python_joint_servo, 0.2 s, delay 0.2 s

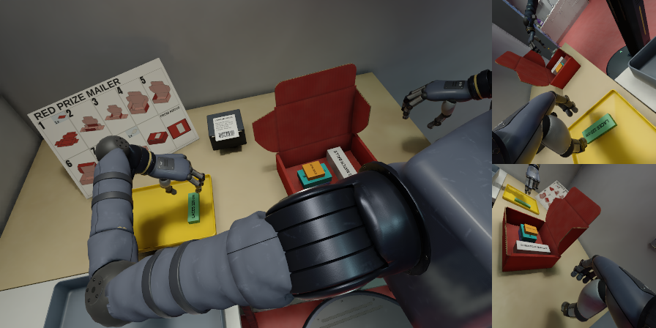R joints 7 83 -29 127 74 -25 -4, 429 -251 146, 18 17 -97, 70 66 25, 52, tips 14 14 125, 21 80 126, 4 81 125, -13 81 121, -27 83 110. L joints 24 61 -19 82 100 -90 -99, 470 409 107, 18 -3 -98, 16 99 0, 50, tips 15 -14 125, 23 -79 125, 6 -79 126, -10 -40 66, -22 -39 59. Torso joints 731. Base. Camera -65 307 739, 66 -9 -75, -28 -95 -13
right.servo_j([0.125, 1.451, -0.511, 2.223, 1.286, -0.443, -0.063])
right.gripper.move(0.052)
right.move_thumb(0.014, 0.014, 0.125)
right.move_index(0.021, 0.080, 0.126)
right.move_middle(0.004, 0.081, 0.125)
right.move_ring(-0.013, 0.081, 0.121)
right.move_little(-0.027, 0.083, 0.110)
left.servo_j([0.427, 1.059, -0.325, 1.435, 1.753, -1.564, -1.729])
left.gripper.move(0.050)
left.move_thumb(0.015, -0.014, 0.125)
left.move_index(0.023, -0.079, 0.125)
left.move_middle(0.006, -0.079, 0.126)
left.move_ring(-0.010, -0.040, 0.066)
left.move_little(-0.022, -0.039, 0.059)
torso.move(0.731)
base.move(0.000, 0.000, 0.000)

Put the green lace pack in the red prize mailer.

right.servo_j([0.125, 1.450, -0.511, 2.224, 1.285, -0.445, -0.061])
right.move_thumb(0.015, 0.014, 0.125)
left.servo_j([0.418, 1.045, -0.333, 1.416, 1.740, -1.552, -1.750])
left.gripper.move(0.049)
left.move_thumb(0.015, -0.015, 0.125)
left.move_index(0.024, -0.078, 0.125)
left.move_middle(0.006, -0.079, 0.125)
left.move_ring(-0.010, -0.041, 0.066)
left.move_little(-0.021, -0.039, 0.060)
